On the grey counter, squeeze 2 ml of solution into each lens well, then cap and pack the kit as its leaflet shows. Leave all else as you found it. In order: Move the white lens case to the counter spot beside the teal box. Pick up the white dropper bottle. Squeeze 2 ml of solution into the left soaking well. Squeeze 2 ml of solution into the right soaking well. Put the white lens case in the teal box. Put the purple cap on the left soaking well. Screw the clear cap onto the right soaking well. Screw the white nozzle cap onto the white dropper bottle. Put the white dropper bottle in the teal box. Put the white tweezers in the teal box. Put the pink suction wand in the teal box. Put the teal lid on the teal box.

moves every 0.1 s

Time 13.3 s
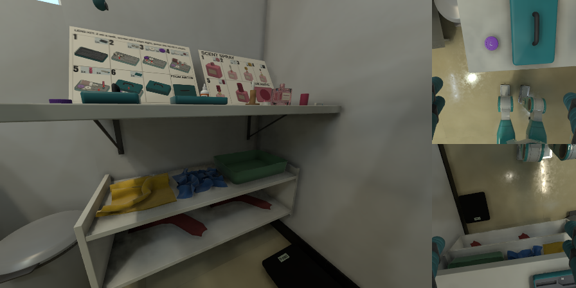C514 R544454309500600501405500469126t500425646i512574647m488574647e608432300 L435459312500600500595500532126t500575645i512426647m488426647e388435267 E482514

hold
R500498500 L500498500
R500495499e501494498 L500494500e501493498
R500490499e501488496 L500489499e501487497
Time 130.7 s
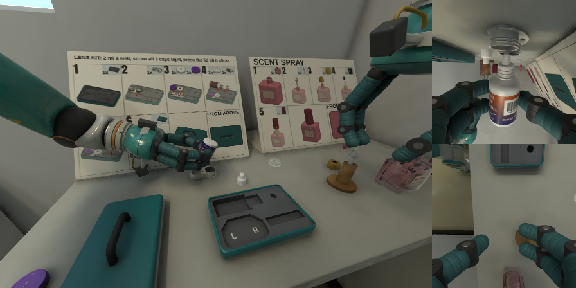C526 R559521295500600500472500596032t500475645i512524647m488524647e627444271 L494538319596527511489500599026t500522645i512479647m488479646e411464275 E486526

hold
hold
Li500511496m500510497
hold
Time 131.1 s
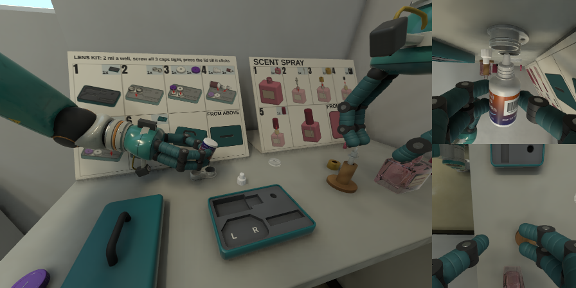C526 R559521295500600500472500596032t500475645i512524647m488524647e627444271 L494538319596527511489500599026t500522645i512479646m488479646e411464275 E486526

hold
hold
hold
hold
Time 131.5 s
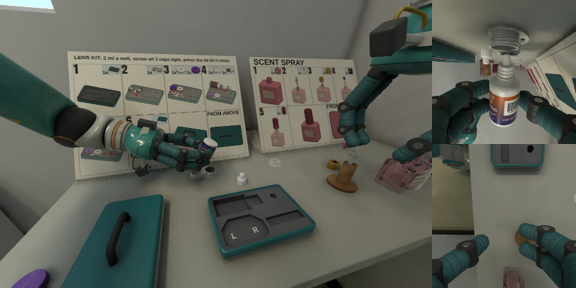C526 R559521295500600500472500596032t500475645i512524647m488524647e627444271 L494538319596527511489500599026t500522645i512479646m488479646e411464275 E486526

hold
hold
hold
hold
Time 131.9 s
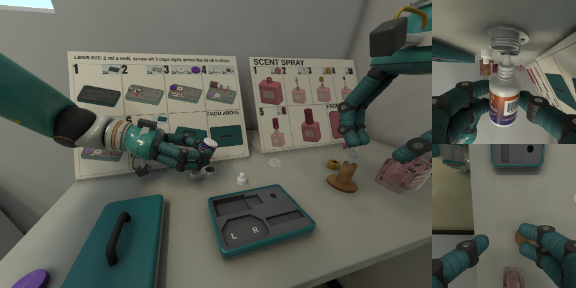C526 R559521295500600500472500596032t500475645i512524647m488524647e627444271 L494538319596527511489500599026t500522645i512479646m488479646e411464275 E486526

hold
hold
hold
hold
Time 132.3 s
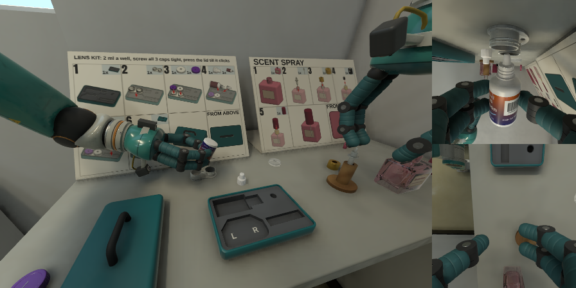C526 R559521295500600500472500596032t500475645i512524647m488524647e627444271 L494538319596527511489500599026t500522645i512479646m488479646e411464275 E486526

hold
hold
hold
hold
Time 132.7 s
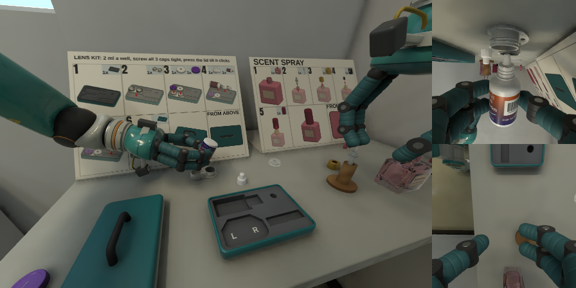C526 R559521295500600500472500596032t500475645i512524647m488524647e627444271 L494538319596527511489500599026t500522645i512479646m488479646e411464275 E486526

hold
hold
hold
hold
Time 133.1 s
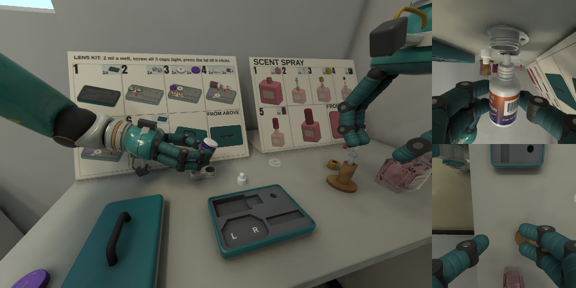C526 R559521295500600500472500596032t500475645i512524647m488524647e627444271 L494538319596527511489500599026t500522645i512479646m488479646e411464275 E486526

hold
hold
hold
hold
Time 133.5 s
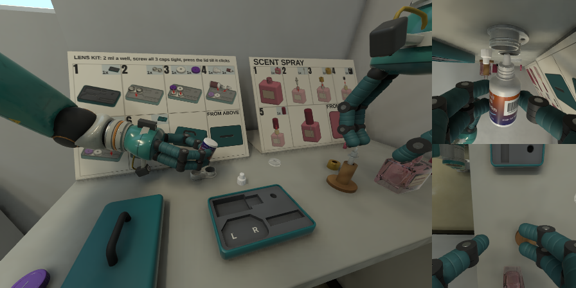C526 R559521295500600500472500596032t500475645i512524647m488524647e627444271 L494538319596527511489500599026t500522645i512479646m488479646e411464275 E486526

hold
hold
hold
hold
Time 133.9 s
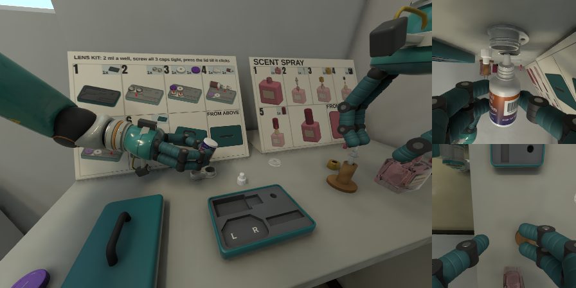C526 R559521295500600500472500596032t500475645i512524647m488524647e627444271 L494538319596527511489500599026t500522645i512479646m488479646e411464275 E486526

hold
hold
hold
hold
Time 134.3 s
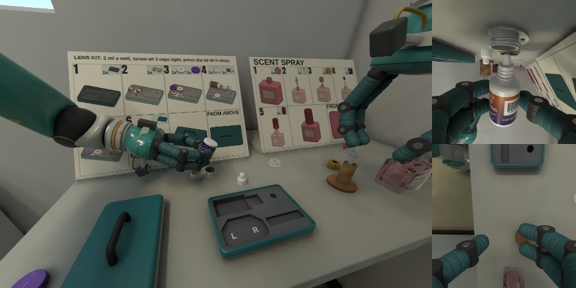C526 R559521295500600500472500596032t500475645i512524647m488524647e627444271 L494538319596527511489500599026t500522645i512479646m488479646e411464275 E486526

hold
hold
hold
hold
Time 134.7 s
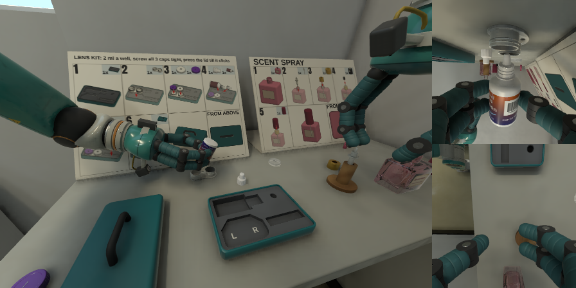C526 R559521295500600500472500596032t500475645i512524647m488524647e627444271 L494538319596527511489500599026t500522645i512479646m488479646e411464275 E486526

hold
hold
hold
hold
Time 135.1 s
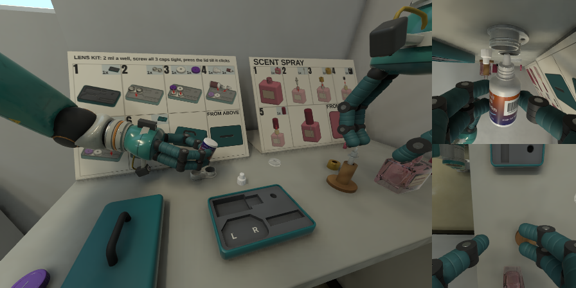C526 R559521295500600500472500596032t500475645i512524647m488524647e627444271 L494538319596527511489500599026t500522645i512479646m488479646e411464275 E486526

hold
hold
hold
hold
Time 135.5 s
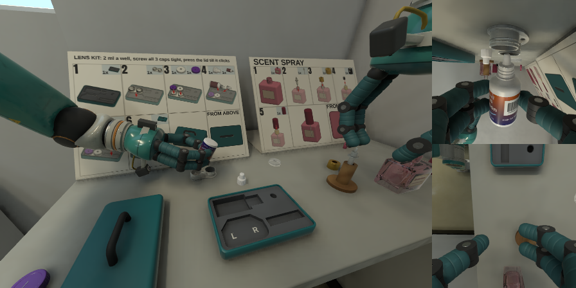C526 R559521295500600500472500596032t500475645i512524647m488524647e627444271 L494538319596527511489500599026t500522645i512479646m488479646e411464275 E486526

hold
hold
hold
hold
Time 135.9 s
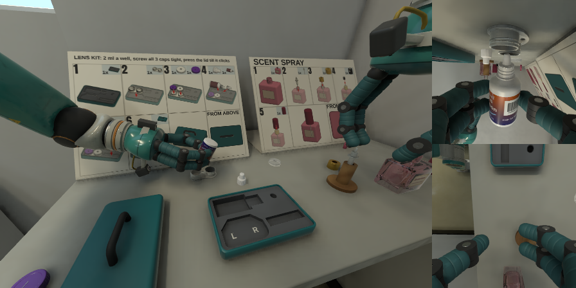C526 R559521295500600500472500596032t500475645i512524647m488524647e627444271 L494538319596527511489500599026t500522645i512479646m488479646e411464275 E486526

hold
hold
hold
hold
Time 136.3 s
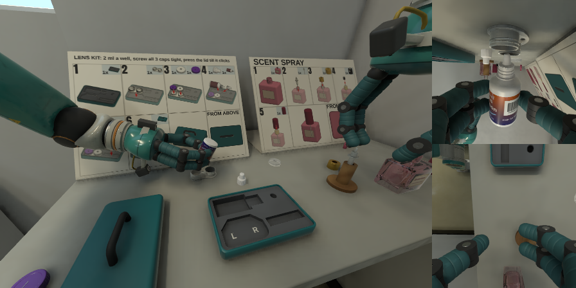C526 R559521295500600500472500596032t500475645i512524647m488524647e627444271 L494538319596527511489500599026t500522645i512479646m488479646e411464275 E486526

hold
hold
hold
hold
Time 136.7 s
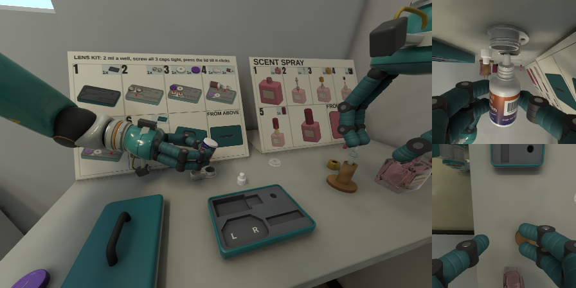C526 R559521295500600500472500596032t500475645i512524647m488524647e627444271 L494538319596527511489500599026t500522645i512479646m488479646e411464275 E486526

hold
hold
hold
hold
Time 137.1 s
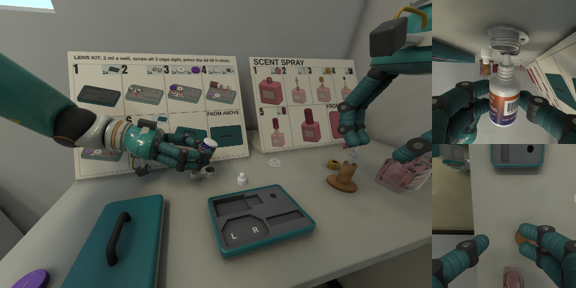C526 R559521295500600500472500596032t500475645i512524647m488524647e627444271 L494538319596527511489500599026t500522645i512479646m488479646e411464275 E486526

hold
hold
hold
hold
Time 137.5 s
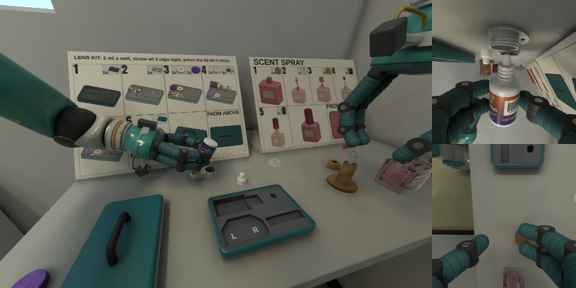C526 R559521295500600500472500596032t500475645i512524647m488524647e627444271 L494538319596527511489500599026t500522645i512479646m488479646e411464275 E486526

hold
hold
hold
hold
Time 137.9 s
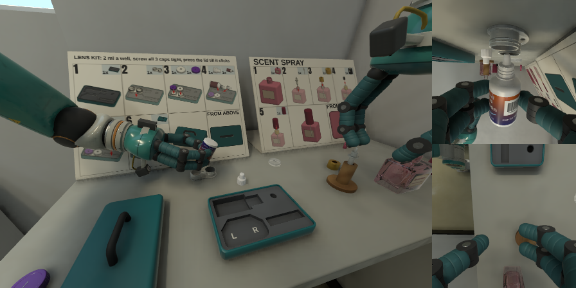C526 R559521295500600500472500596032t500475645i512524647m488524647e627444271 L494538319596527511489500599026t500522645i512479646m488479646e411464275 E486526

hold
hold
hold
hold
